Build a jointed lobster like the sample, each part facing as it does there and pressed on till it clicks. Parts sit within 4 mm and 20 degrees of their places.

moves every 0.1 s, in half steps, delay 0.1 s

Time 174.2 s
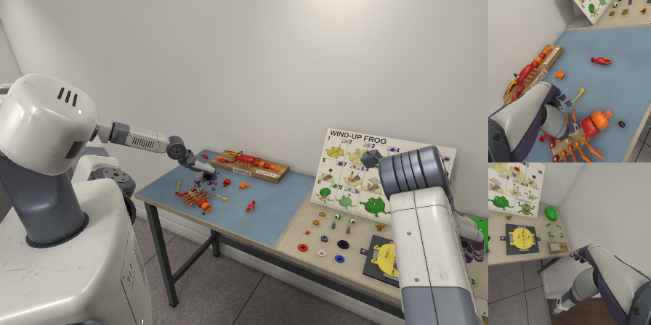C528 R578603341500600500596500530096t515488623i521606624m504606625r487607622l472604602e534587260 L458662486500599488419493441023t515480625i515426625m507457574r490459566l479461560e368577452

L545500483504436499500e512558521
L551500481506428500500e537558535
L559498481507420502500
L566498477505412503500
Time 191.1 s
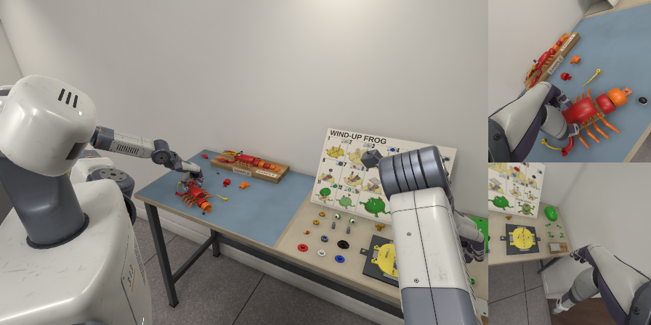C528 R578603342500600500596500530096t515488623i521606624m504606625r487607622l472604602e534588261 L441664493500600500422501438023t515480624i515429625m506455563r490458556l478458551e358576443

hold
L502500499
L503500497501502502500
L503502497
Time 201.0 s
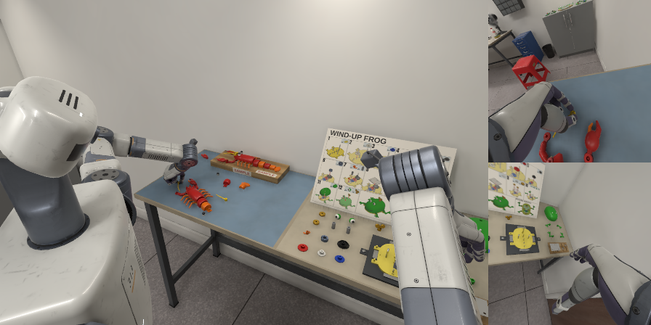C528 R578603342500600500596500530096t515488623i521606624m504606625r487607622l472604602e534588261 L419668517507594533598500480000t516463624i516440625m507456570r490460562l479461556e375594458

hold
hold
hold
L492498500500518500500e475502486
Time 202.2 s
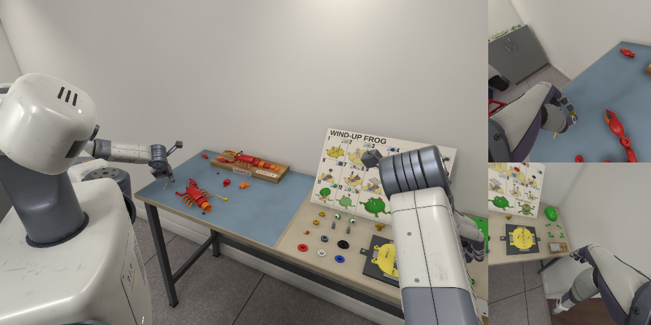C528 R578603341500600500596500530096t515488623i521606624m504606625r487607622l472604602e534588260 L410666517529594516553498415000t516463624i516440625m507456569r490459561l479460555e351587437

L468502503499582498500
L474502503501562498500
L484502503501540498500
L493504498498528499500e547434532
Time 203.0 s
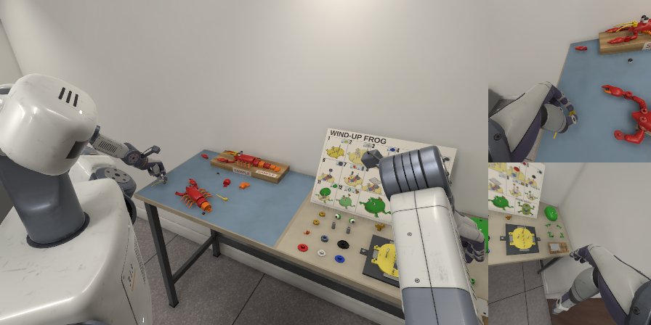C528 R578603342500600500596500530096t515488623i521606624m504606625r487607622l472604602e534588260 L403667517533594495492498400000t516463624i516440625m507456569r490459561l479460555e353574436

L491516498499526498500
L496516499500518500500
L502512499
L502508499
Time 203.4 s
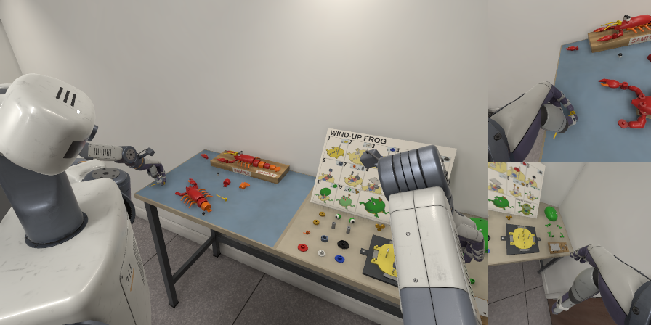C528 R578603342500600500596500530096t515488623i521606624m504606625r487607622l472604602e534588260 L402670517533594491480498402000t516463624i516440625m507456569r490459561l479460555e347587432

L499506498
hold
hold
hold
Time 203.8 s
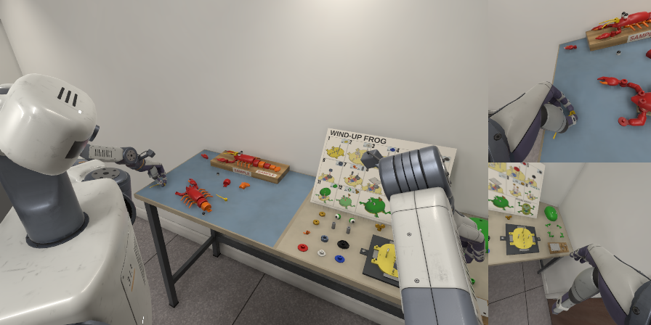C528 R578603342500600500596500530096t515488623i521606624m504606625r487607622l472604602e534588260 L401671517532594491480498402000t516463624i516440625m507456569r490459561l479460555e347588432

Li500502500
Lt500499500i500501500
Lt500501500i500499500
Lt500503500i500497500
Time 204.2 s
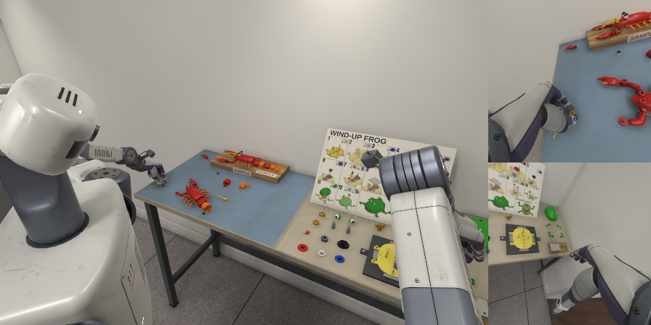C528 R578603342500600500596500530096t515488623i521606624m504606625r487607622l472604602e534588260 L402671517532594491480498402001t516464624i516440625m507456569r490459561l479460555e347588432

Lt500504500i500496500
hold
Lt500505500i500499500m500500502r500500502l500500502
Ll500501503
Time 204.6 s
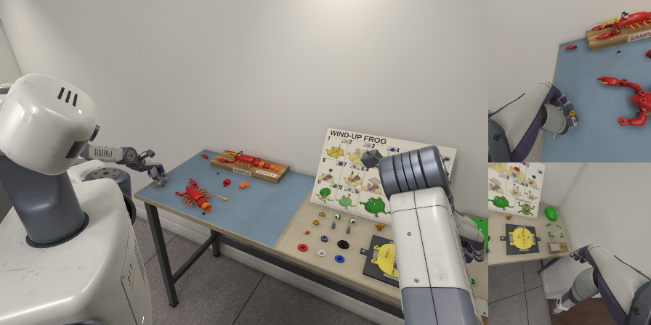C528 R578603342500600500596500530096t515488623i521606624m504606625r487607622l472604602e534588260 L402671517532594491480498402006t516468624i516436625m507456569r490459561l479460555e347588432

Li499500500m500500502r500500503
L500492500m500500502l500501502
L500484500m500500502r500500502l500500502
L500476500m500500502r500500502
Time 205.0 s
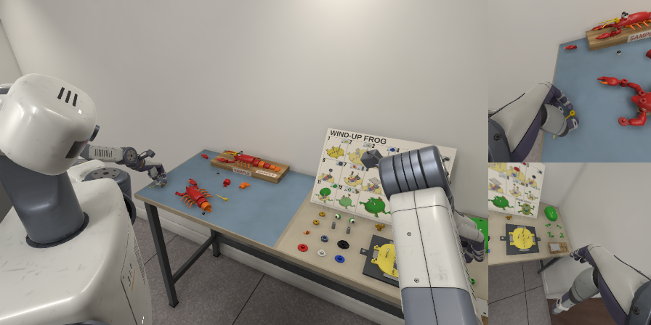C528 R578603342500600500596500530096t515488623i521606624m504606625r487607622l472604602e534588260 L402670517532594491480498402009t516471624i515436625m507456571r490459564l478461558e347587432

L503472503t500505500i500495500m499500502
L512468521500506508500t500509500i500491500r500501501
L528466546504516520500
L548470580511528536500m500500501
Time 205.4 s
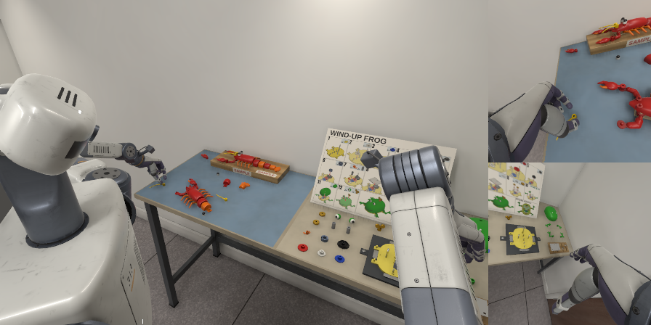C528 R578602341500600500596500530096t515488623i521606624m504606625r487607622l472604602e534588260 L403664520527596491476497403020t515478624i515428625m506456574r490460566l478461559e350584435

L566480606518538547500
L577490623524544553500
L581498627528546554500
L579502627533546555500
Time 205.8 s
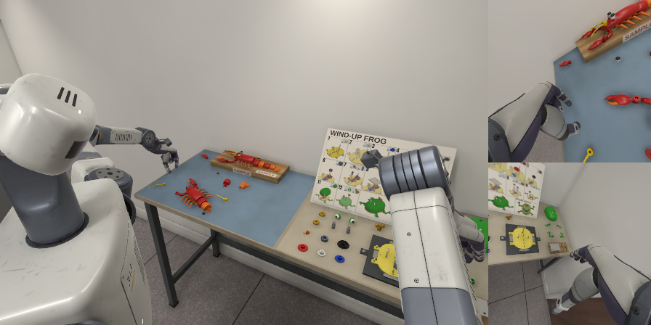C528 R578603342500600500596500530096t515488623i521606624m504606625r487607622l472604602e534588260 L414661539499600499455498411023t515479624i515427625m506456574r490460566l478461559e368584453

L577502628538546551500
L574504626541546548500
L574504624544546545500
L566506614545542539500
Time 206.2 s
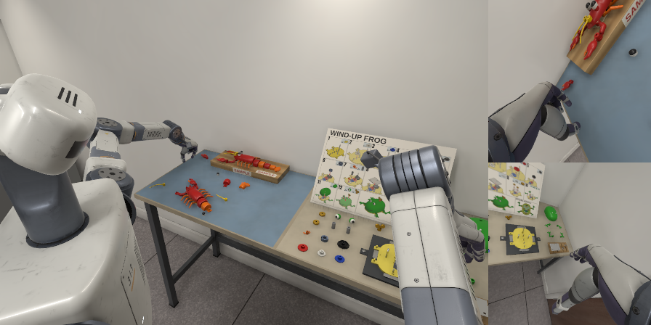C528 R578603342500600500596500530096t515488623i521606624m504606625r487607622l472604602e534588260 L429661566469590531428499430023t515480624i515427625m506456574r490460566l478461559e391593465

L559506602541536534500
L545504583534530525500
L535504563528524519500
L517504539519514509500
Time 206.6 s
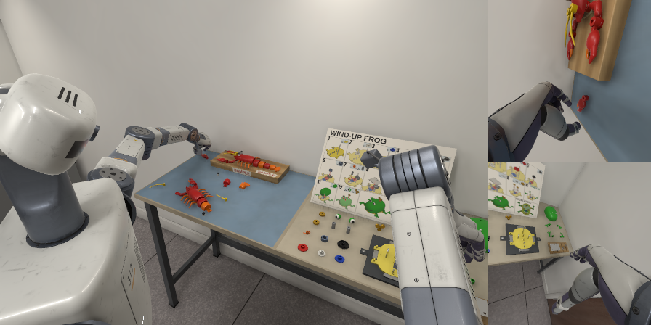C528 R578603342500600500596500530096t515488623i521606624m504606625r487607622l472604602e534588260 L438662582463576554416499445023t515480624i515427625m506456574r490460566l478461559e412604469

hold
hold
L498498501
hold
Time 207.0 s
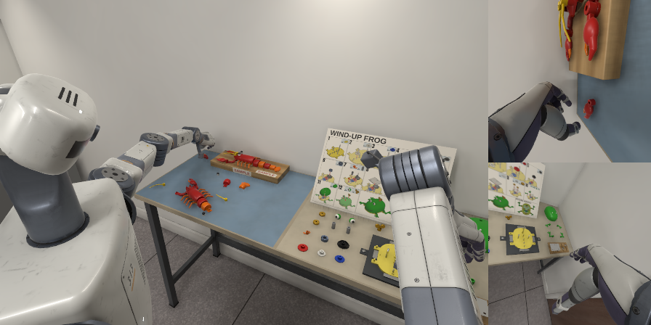C528 R578603342500600500596500530096t515488623i521606624m504606625r487607622l472604602e534588260 L440662585464571560414500449023t515480624i515427625m506456574r490460566l478461559e416607469

hold
L504514493501500502500
L506526486
L508538483
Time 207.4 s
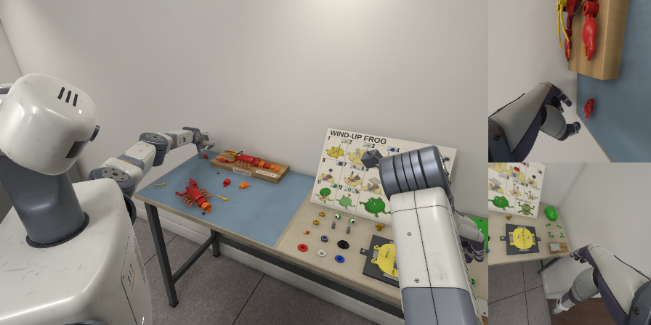C528 R578603342500600500596500530096t515488623i521606624m504606625r487607622l472604602e534588260 L440665584463571561414500449023t515480624i515427625m506456574r490460566l478461559e414606469

L505538488
L502532493
L501522498
L500512500
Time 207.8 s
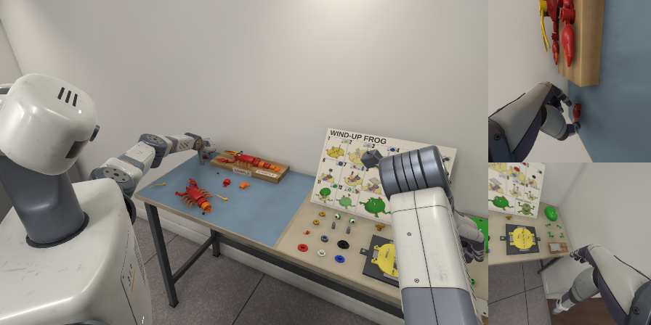C528 R578603342500600500596500530096t515488623i521606624m504606625r487607622l472604602e534588260 L441670583463571561414500449023t515480624i515427625m506456574r490460566l478461559e415608468

hold
hold
Lt500495500i500504500
hold
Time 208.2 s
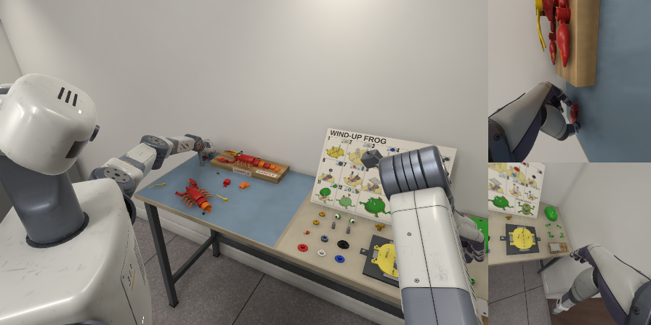C528 R578603342500600500596500530096t515488623i521606624m504606625r487607622l472604602e534588260 L441671583464571561414500449020t516477624i515428625m506456574r490460566l478461559e415609468

Lt500495500i500504500
Lt500496500i500505500
Lt500496500
Li500505500
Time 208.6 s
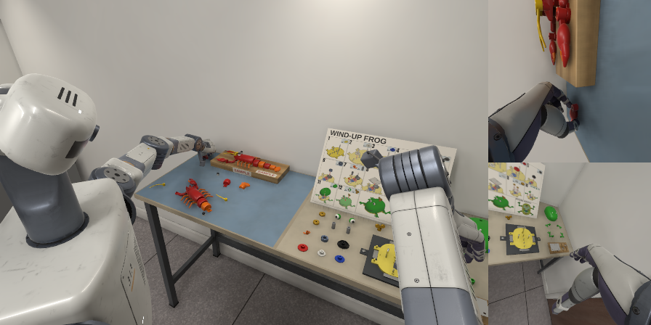C528 R578603342500600500596500530096t515488623i521606624m504606625r487607622l472604602e534588260 L441671583464571561414500449013t516473624i515433625m506456574r490460566l478461559e415609468

Lt499496500i500505500
Lt500499500i500503500
Lt500496499i500504499m500500499
Lt501494498i501505498m500500497r500500497l501500497
Lt501492498i501507498
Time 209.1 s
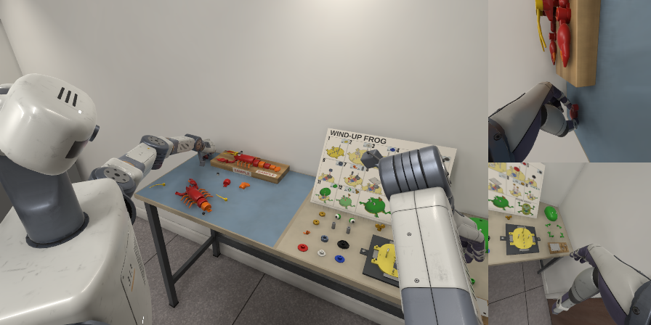C528 R578603342500600500596500530096t515488623i521606624m504606625r487607622l472604602e534588260 L441671583464571561414500449010t515471624i516435625m506456573r490460564l479461558e415609468

L500494500m500500497r500500497
L500488500m500500497r500500497l500500498
L500480500i500507498m500500497r500500497l500500498
L502478499m500500497r500500497l500500498
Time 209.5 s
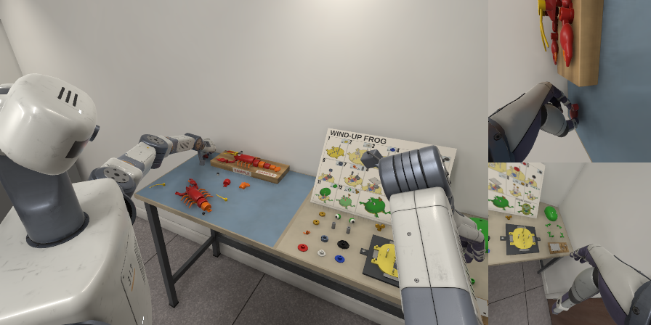C528 R578603342500600500596500530096t515488623i521606624m504606625r487607622l472604602e534588260 L441669583463571561414500449010t516471624i515436625m506456569r490460561l479461555e414608468

L502484499t500492498m500500497r500499498l500499498
Lm500500497
Li501508498m500500497r499499498l500499498
L500500500m500499498r499499498
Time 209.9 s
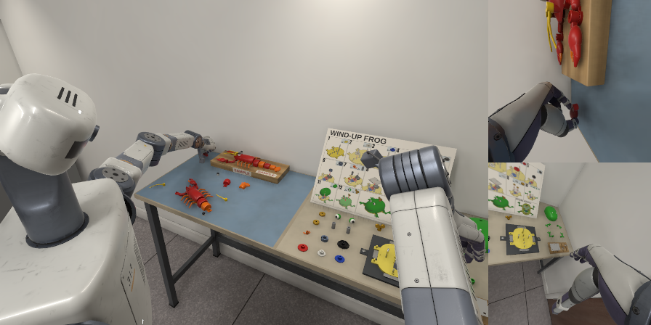C528 R578603342500600500596500530096t515488623i521606624m504606625r487607622l472604602e534588260 L441667583463571561414500449010t515471624i515436625m506456565r490459558l478459553e413606469

Lm500499498l500499498
hold
L498498492t501491498r500499499
L493496475500498500500m500500499
L488496458r500499499
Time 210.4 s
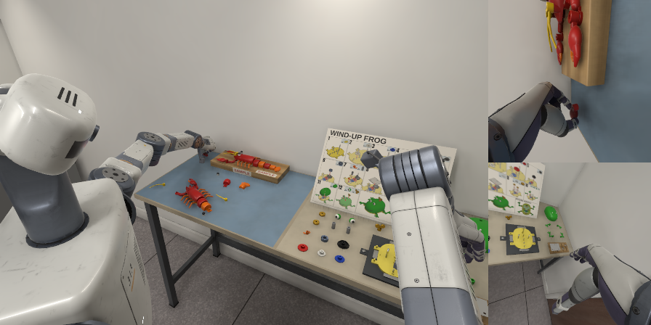C528 R578603342500600500596500530096t515488623i521606624m504606625r487607622l472604602e534588260 L441667581463571561414499449010t515470624i515436625m506455564r490458557l478459551e410604469

L483498440i501509498r500499499
L479500429500498500500
L477498421e413462480
Re502504501 L475498407499496498500e408466469
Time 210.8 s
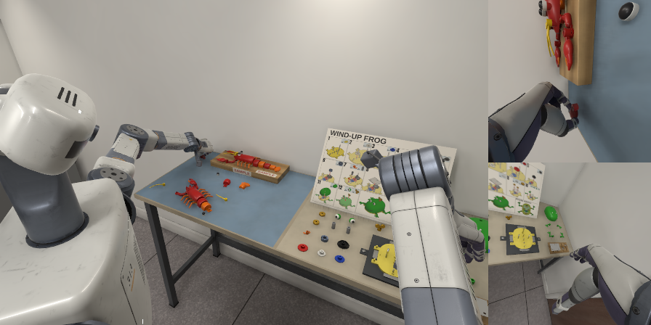C528 R578603342500600500596500530096t515488623i521606624m504606625r487607622l472604602e534588260 L437667569462570560415499448010t516470624i515436625m506455563r490457556l478459551e393595466

L473498391e401470460
L468500376499496498500
L465502371
L465502371500496500500
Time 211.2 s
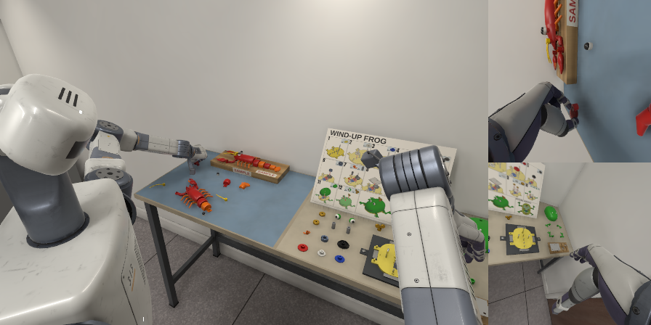C528 R578603342500600500596500530096t515488623i521606624m504606625r487607622l472604602e534588261 L431666550462570560416500446010t516470624i515436625m506455563r490457556l478459551e375590458

L465502373
L466502375498496501500e427488442
L464502375
L467504385498496501500
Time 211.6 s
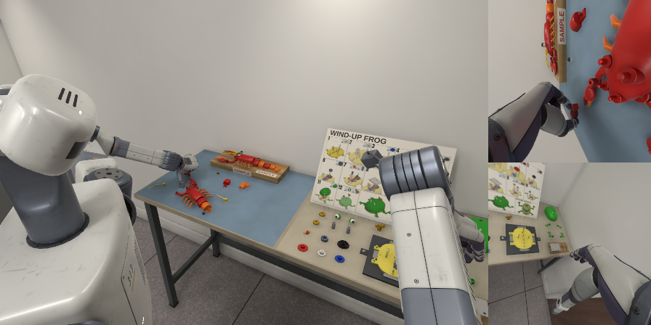C528 R578603342500600500596500530096t515488623i521606624m504606625r487607622l472604602e534588261 L424666523461570559417501444010t516470624i515436625m506455563r490457556l478459551e361587447

L470506396
L478508417
L482508439
L489508462
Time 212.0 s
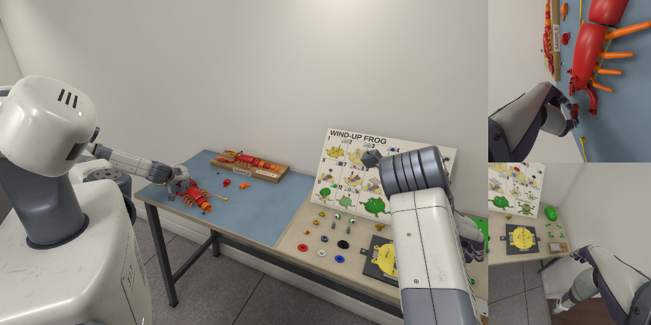C528 R578603341500600500596500530096t515488623i521606624m504606625r487607622l472604602e534588261 L419667507460571559418501443010t516470624i515436625m506455563r490457556l478459551e353586440

L493504483500498500500
L499502496
hold
hold
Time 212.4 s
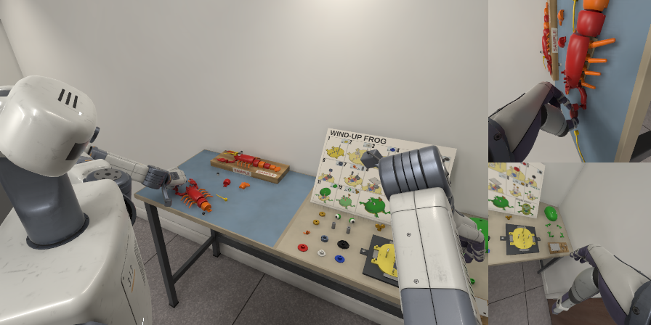C528 R578603342500600500596500530096t515488623i521606624m504606625r487607622l472604602e534588261 L418668504460571558418501443010t516470624i515436625m506455563r490457556l478459551e353586439

L500502500499500502500
L498502501
L498504501
L498504501
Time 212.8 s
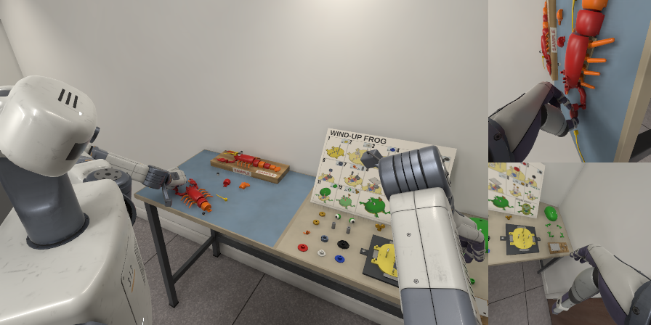C528 R578603342500600500596500530096t515488623i521606624m504606625r487607622l472604602e534588261 L417668504459570558418499443009t516470624i515436625m506455563r490457556l478459551e353586439

L500506500
L500508500
L500510500
L500510500
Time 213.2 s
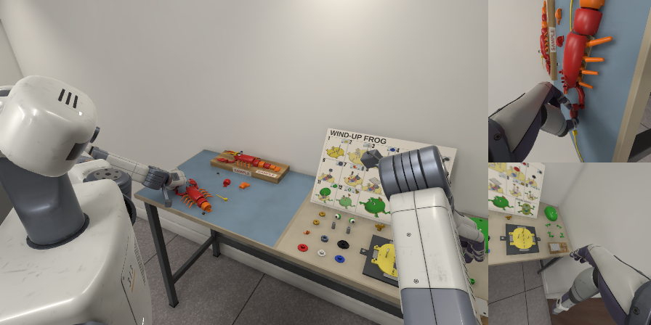C528 R578603342500600500596500530096t515488623i521606624m504606625r487607622l472604602e534588261 L417670504459570558418500443010t516470624i515436625m506455563r490457556l478459551e353586440

hold
hold
hold
Lt500494498i501507498
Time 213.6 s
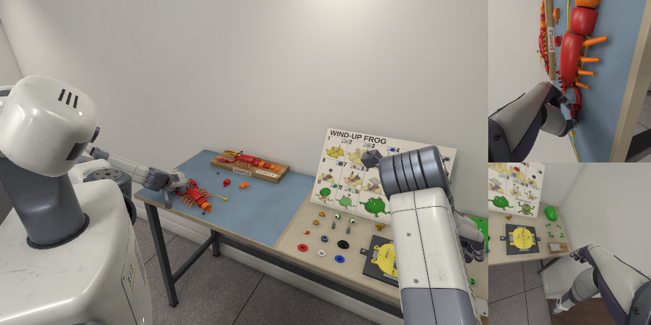C528 R578603342500600500596500530096t515488623i521606624m504606625r487607622l472604602e534588261 L417670504459570558418499443010t516470624i515436625m506455563r490457556l478459551e354587440

Lt500498500i500502500
Lt500501500i500499500
Lt500503500i500497500
Lt500503500i500497500
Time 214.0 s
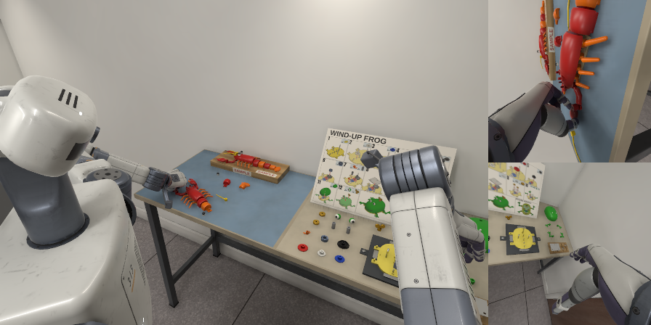C528 R578603342500600500596500530096t515488623i521606624m504606625r487607622l472604602e534588261 L418670504459570558418499443012t515472624i515435626m506455563r490457556l478459551e353587440

Li500497500m500500501r500500501
Lm500501505r500502504l500501504
Lt500501500m500500506r500501504l500501503
Lm500500506r500501507l501502506
